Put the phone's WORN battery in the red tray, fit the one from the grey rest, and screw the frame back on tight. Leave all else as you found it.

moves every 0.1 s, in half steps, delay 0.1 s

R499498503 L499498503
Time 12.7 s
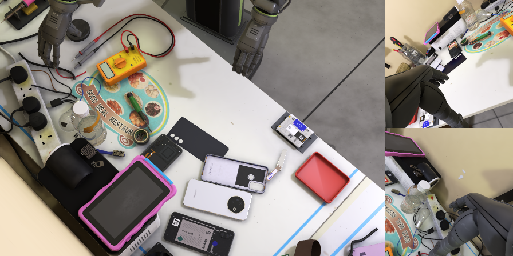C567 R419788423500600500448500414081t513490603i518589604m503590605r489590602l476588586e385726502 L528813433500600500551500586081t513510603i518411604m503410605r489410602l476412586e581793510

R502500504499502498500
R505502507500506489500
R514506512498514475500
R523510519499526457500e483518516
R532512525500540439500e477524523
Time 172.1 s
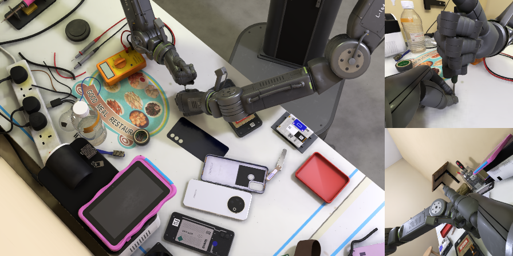C567 R501814421598491484483490402000t558578567i519536550m504535543r490535539l477533546e449773504 L488843420485577562597500524000t515467605i514456605m505464562r492466555l482467549e586790418

Lt498493498m500500497l501499498
Lr500500498
Lm500500498r500500498l500499498
hold
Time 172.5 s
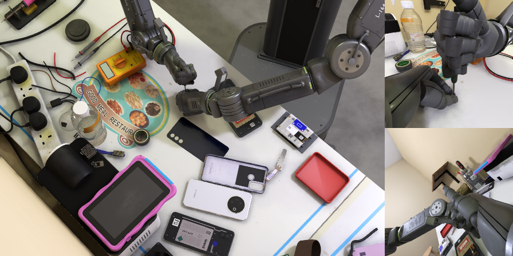C567 R501814421598491484483490402000t558578567i519536550m504535543r490535539l477533546e449773504 L488843420485577562597500524000t515467605i514457606m505463558r492466552l482466547e586790418

hold
R503494501
R503490501
R503486501
R503484501
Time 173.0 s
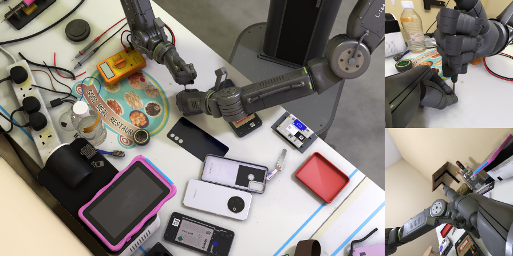C567 R501813421598491484483490402000t558578567i519536550m504535543r490535539l477533546e449772504 L488843420485577562597500524000t515466605i515457605m505464558r492466551l482466546e586790418

R502480504
R501478508 Li500503499m500500499r500499499
Lt499496499
hold
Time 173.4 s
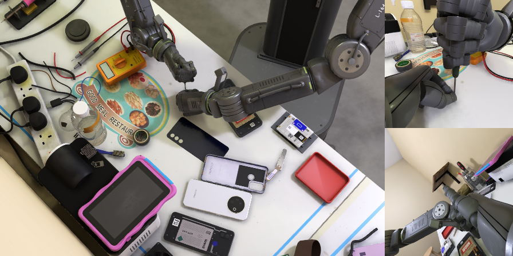C567 R501810422598491484483490402000t558578567i519536550m504535543r490535539l477533546e448770506 L488843420485577562597500524000t514464604i514457605m505464557r492465550l482466546e586790418

Li501506498
hold
R503498501 Lt499495498
hold
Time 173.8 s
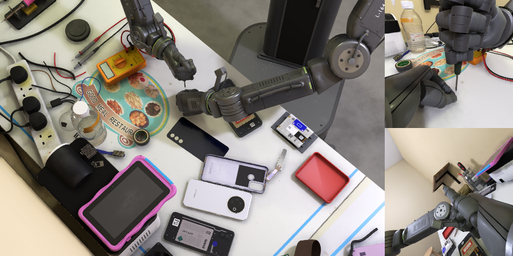C567 R501809422598491484483490402000t558578567i519536550m504535543r490535539l477533546e448770506 L488843420485577562597500524000t514464604i514456606m505464557r492465550l482466546e586790418

Lt499496499i501506498
Lt499501499i500501499m500500502r500500502l500500501
Lt498507500i499494500m500500505r500501504l500502503
Lt499509500i499492499m500500505
